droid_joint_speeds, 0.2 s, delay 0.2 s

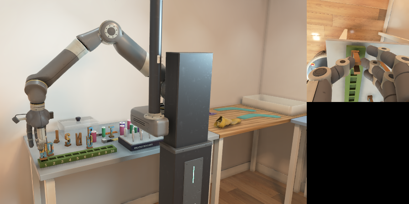R joints -73 43 6 89 -30 55 70, 229 596 110, 13 0 -99, 99 6 13, 9, tips 0 -18 176, 30 26 178, 0 14 179, -30 26 178. Torso joints 773. Base. Camera -1005 748 555, 83 -52 -21, -52 -85 2

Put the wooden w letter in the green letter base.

[0.01, 0.04, -0.01, -0.07, 0.00, 0.09, -0.03, 1.00, 0.000, 0.000, 0.000, 0.000, 0.000, 0.000, 0.000, 0.000, 0.000, 0.000, 0.000, 0.000, 0.000, 0.000, 0.000, 0.00]
